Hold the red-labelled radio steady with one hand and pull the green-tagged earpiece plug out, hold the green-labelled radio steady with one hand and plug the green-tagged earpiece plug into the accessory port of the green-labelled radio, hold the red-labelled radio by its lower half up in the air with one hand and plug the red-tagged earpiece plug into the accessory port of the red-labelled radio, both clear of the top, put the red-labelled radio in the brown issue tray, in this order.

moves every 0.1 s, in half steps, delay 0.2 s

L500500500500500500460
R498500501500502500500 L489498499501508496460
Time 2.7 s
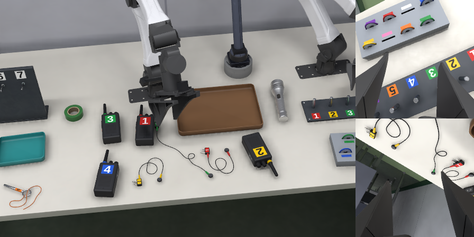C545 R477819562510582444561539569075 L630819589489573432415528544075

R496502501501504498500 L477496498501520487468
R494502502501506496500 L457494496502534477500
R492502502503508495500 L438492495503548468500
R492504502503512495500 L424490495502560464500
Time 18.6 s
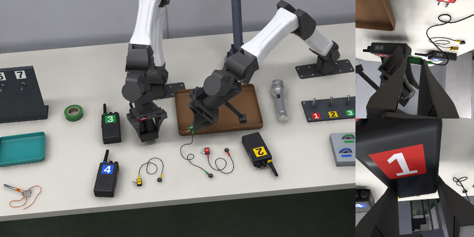C545 R461842570515588455594501534057 L496827566425566498498494400022

R500520494
R501518496
R501512496
hold
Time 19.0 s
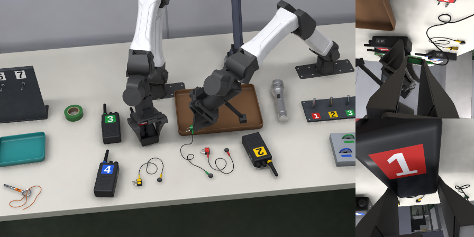C545 R461846570515588455594501534058 L496827566425566498498494400022

R501506496
R501506496498498501500
R501504496498498501517 L496494501
R500492494 L487484512497498505500
R500480494 L474472526496496507500
R500468494498500501500 L460462543495492512500
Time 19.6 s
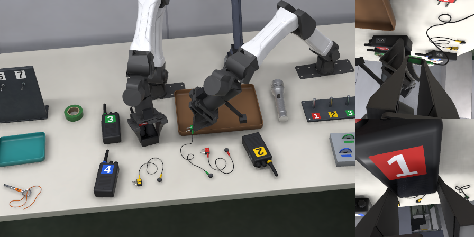C545 R462846570516588455594501534075 L496826566424565497498494400022

R498462494 L451456553494490514500
R488452495502504499500 L446450559492490517500
R467444495504506501500 L446446559492492517500
R433458505509514502500 L446448559495492518500
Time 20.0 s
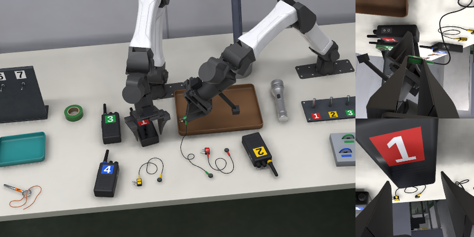C545 R461841569515588455594501534075 L489820574420560492503491400022

R398480514511518503500 L447450557494492516500
R383498519513522502500 L457458547494492514500
R387504518513520502500 L469466536495494512500
R408504514511516501500 L481478522
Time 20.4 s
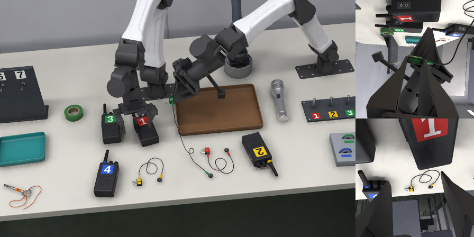C545 R447834570509590458597501524075 L479812585415551486509488401022

R434504510507512502500
R464502506504506501500
hold
hold
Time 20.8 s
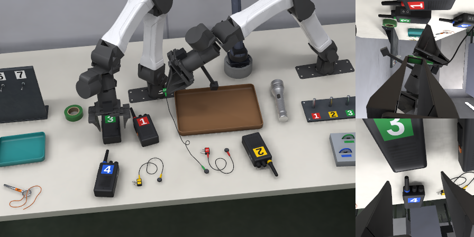C545 R431835572504593463599502514075 L476809589414549484511487401022

hold
hold
hold
hold
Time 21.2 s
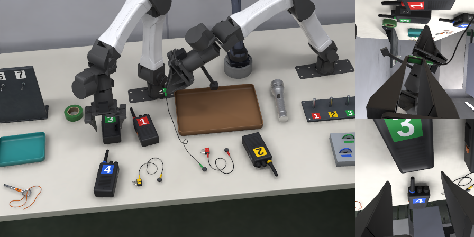C545 R430835572504593463599501513075 L476809589414549484511487401022

hold
hold
hold
hold
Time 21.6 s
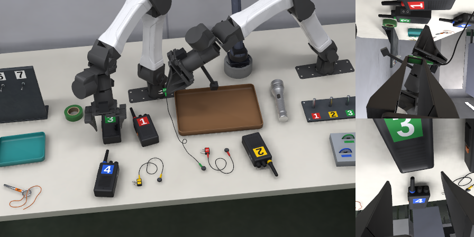C545 R430835572504593463599501513075 L476809589414549484511487401022

hold
hold
hold
hold
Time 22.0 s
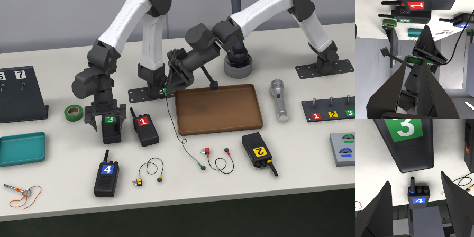C545 R430835572504593463599501513075 L476809589414549484511487401022

hold
hold
hold
R501518504
R504534507499500498500
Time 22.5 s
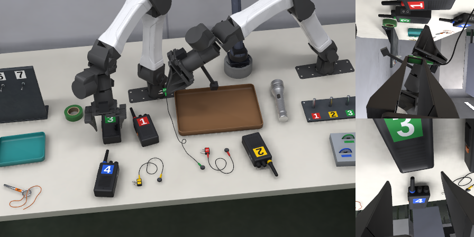C545 R430835572504593463599501513075 L476809589414549484511487401022

R504542507
R504540505
R501536504
R501530502498498499500
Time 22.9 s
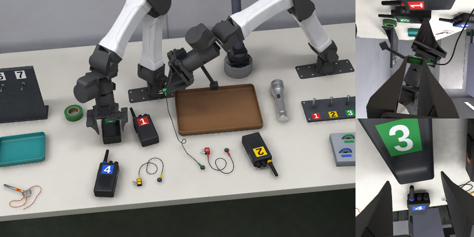C545 R431842574504593463599501513075 L476809589414549484511487401022

R500518500
hold
R500504500500498500500
hold
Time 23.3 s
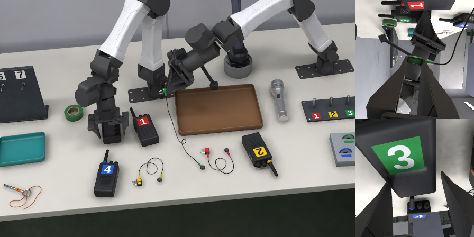C545 R431845574505593463599500513075 L476809589414549484511487401022

R499502498500498500460
R501500498498498501460
R499500498498500501460
R499500498500500500490
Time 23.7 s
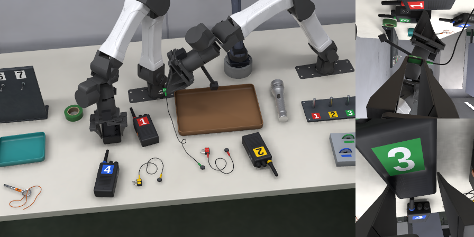C545 R431846574505593463599500514057 L476809589414548484511487401022

R499500498500498500490
R499500498500500500490
R499496498
R499480498498500501500
R499460498
R506444498498500499500
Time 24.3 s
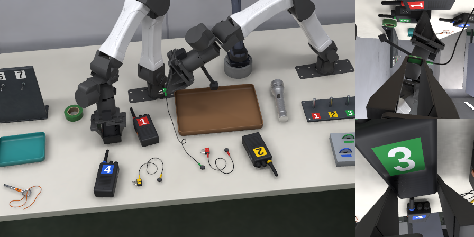C545 R431844574505593463599500514057 L476809589414548484511487401022

R513440496497500497500 L498492499
R535444492493502491500 L489498499
R558448486490502488500 L479502498
R581454483489500482500 L468510497
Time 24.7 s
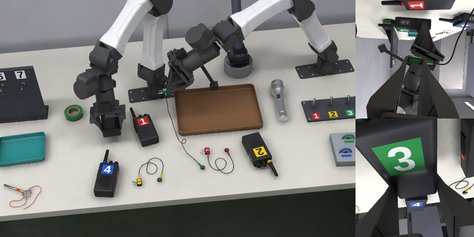C545 R435834573507591460599498514057 L475809589414548484511487401022

R591456483486500479500 L465514500
R582464483488500480500 L466512499
R565474486492500486500 L473510499498498501500
R537486492495500491500
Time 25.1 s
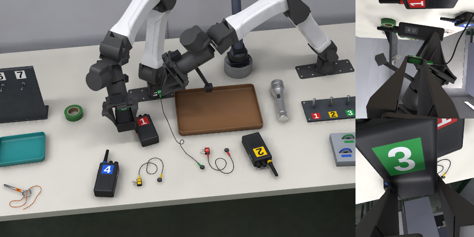C545 R450827570517587454598488514057 L470811589414548484511487401022

L494504500500498500500
hold
hold
hold
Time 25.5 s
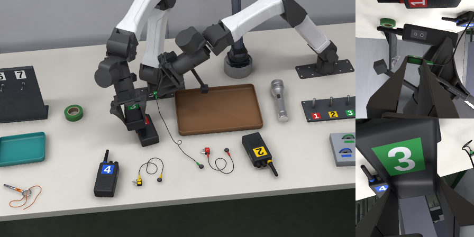C545 R453826569519586453598486515057 L469812589414548483512486402022

hold
hold
hold
hold
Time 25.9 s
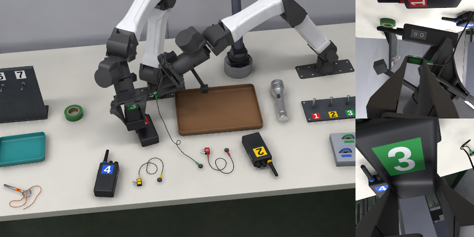C545 R453826569519586453598486515057 L469812589414548483511486402022

hold
L492518494500498500500
L487536489502496499500
L484540488502494499500
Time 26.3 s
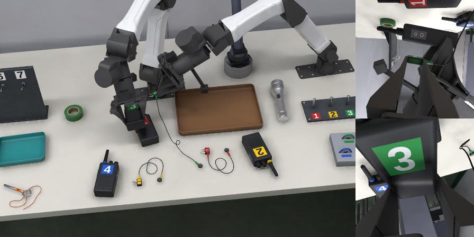C545 R453826569519586453598486515057 L468814589414548483512487402022

L485532490
L489524491501496502500
L488518495
L488516495500498500500
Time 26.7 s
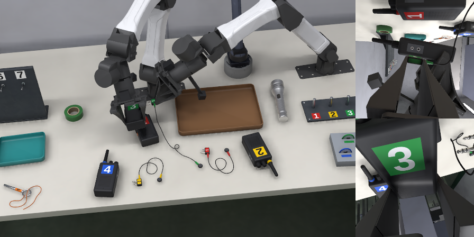C545 R453826569519586453598486515057 L466820587415549481514487402022

L488516493500496500500
hold
hold
hold
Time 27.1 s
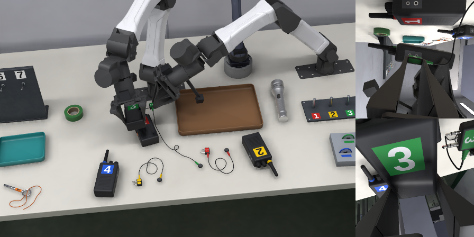C545 R453826569519586453598486515057 L464822587415549480516488402022

L490498501501504504500
R504496499 L484498501502506506500
R508496500499502496500 L480498502502506506500
R511496501500502494500 L480498502
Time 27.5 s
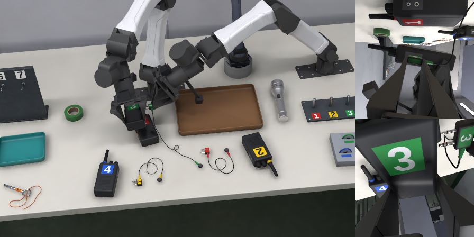C545 R453825569519586453598486515057 L463822587414548482514488402022

R523496506502504485500 L479496500499502504500
R534496511504504478500 L477496500500502506500
R539496514506504476500 L480494502
hold
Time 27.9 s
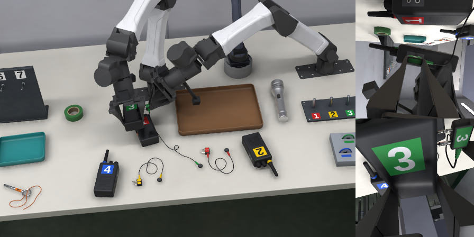C545 R452825568517585451598489515057 L461822586414548482514489402022

R543498519 L485494506
hold
R541498520510504476500 L487494506498504507500
R529500515508504483500 L494494502496504507500
R516500512506502490500 L501494498492504509500
R514500513506502490500 L499492496
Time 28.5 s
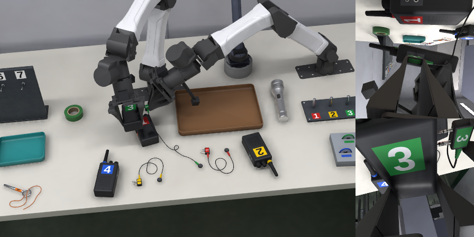C545 R451825568517585451598490516057 L461822586414548482514489402022

L491492496
R519498507503502489500 L483492499
R525496507502502487500 L479492498
R535496513505504480500 L474488497498502509500
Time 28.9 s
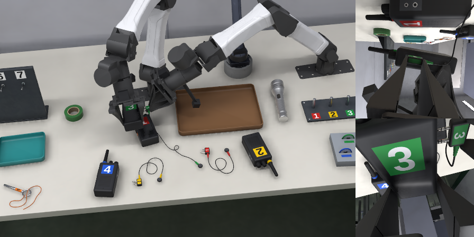C545 R451825568517586452598489515057 L461824586413546482513487402022

R545496518507504473500 L473486499
R550498521510504470500 L475486501
R550498523 L478486504
hold
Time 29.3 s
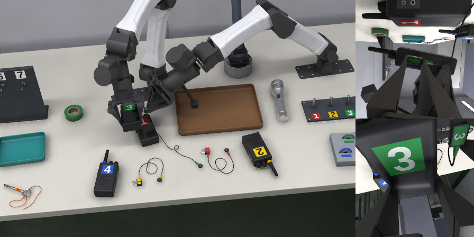C545 R450825567515585450598492516057 L460824585414547482514487402022

hold
R537498521508504477500 L493486504498504513500
R526500518508504485500 L503486503496504516500
R524500518506502486500 L501488502
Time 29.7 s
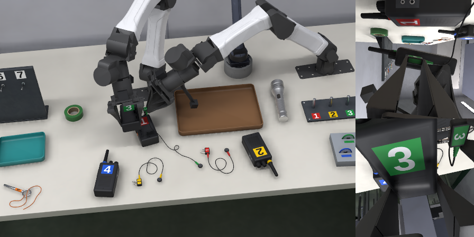C545 R450825567515585450598492516057 L460824585413545482514487402022

L491490498
R524498512504502484500 L483490499498500507500
R530500512505504482500 L476488496
R540500516508504477500 L472486497496500509500
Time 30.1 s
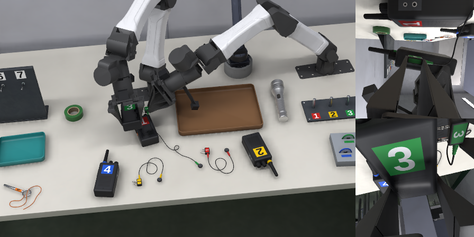C545 R450825568515586451598491516057 L460824585412544482513487402022

R552500523510504470500 L469482500497502511500
R555500526512504468500 L474482503497504511500
hold
R558500529513506465500
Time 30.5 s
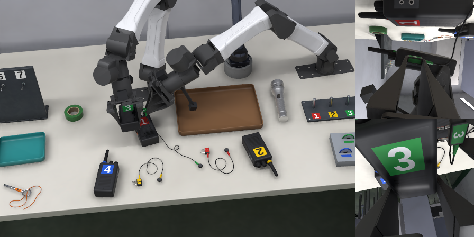C545 R449825567514585449598494516057 L459824584412544481515487402022

hold
R556502528514506467500
R543502525511504474500 L493482504493506512500
R531504522509504481500 L503482503
R529504523510504483500 L502486501
R528502517 L491488496496502507500
R529500515507504481500 L480486497496500507500
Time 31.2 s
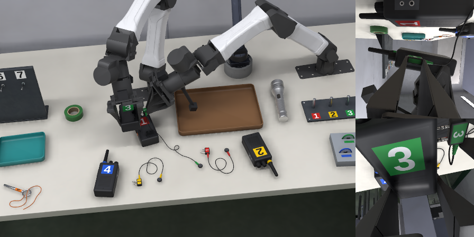C545 R450825568514586450598493516057 L460824585411542482514486402022

R535500515507504479500 L474484495
R547500520509504473500 L470482496494500510500
R557500525511504466500 L466478499495502512500
R562500528
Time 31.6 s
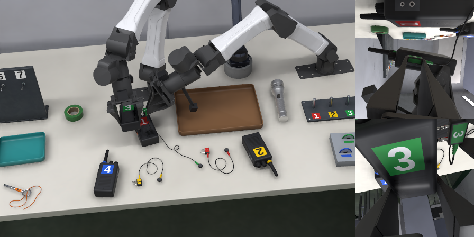C545 R449825567513585449599494516057 L459825584412542481515486402022

R563502532514506463500
hold
hold
R550504529514506469500 L496480507503504503500
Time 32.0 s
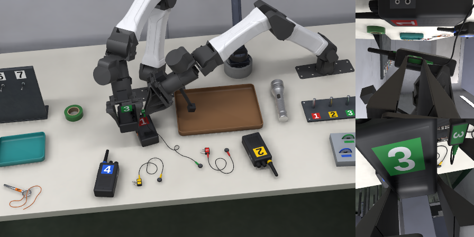C545 R449825566513585448598495517057 L458825584412543480515485402022

R536504525512504478500 L517480510509504495500
R534504524 L526480511509504495500
R528502517508504483500 L526478509502502499500
L522482510
L519488507
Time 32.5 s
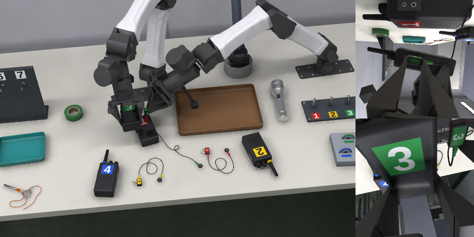C545 R451826569517586452598489515057 L462823585413547483513489402022

L507494504
L499498502500500500500
R508498500 L494496500
L493496498
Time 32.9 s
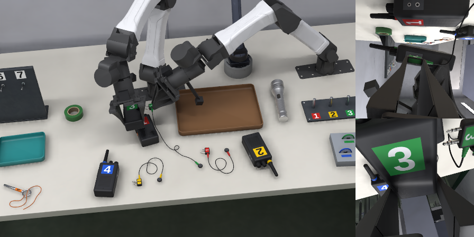C545 R452826569518586453598488514057 L464822587413547483513489402022

hold
hold
L500504500
hold
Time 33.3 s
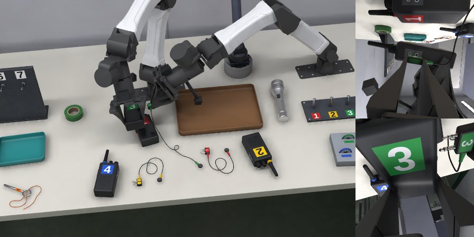C545 R452826569518586453598487514057 L463821586413546483513488402022

L500506500
L500512500
L500516500501500498500
L500514500
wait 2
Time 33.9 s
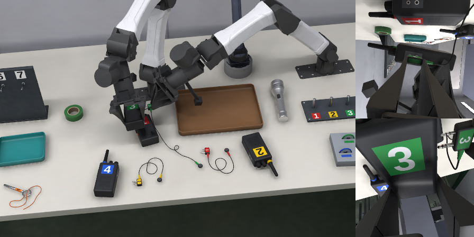C545 R452826569518586453598487514057 L463823586414547483513489402022

R506500500501500496500
R506502500
R506504500501500496500
R506504500501500496500
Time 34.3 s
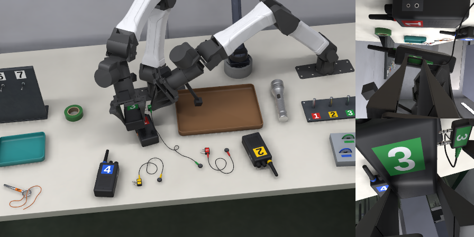C545 R452826569519586453598487514057 L463823586414547483513489402022

R504502499
hold
hold
hold
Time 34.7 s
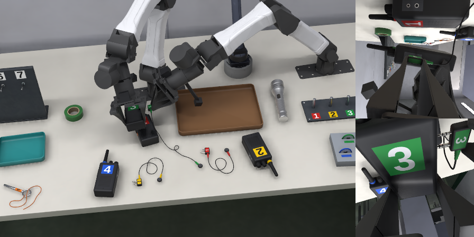C545 R453827570519587454598486514057 L463823586414547483513489402022

R505500495
R507500494499498498500
R507498494
R507496496498498499500
R510496497498498499500
R510498499499496498500
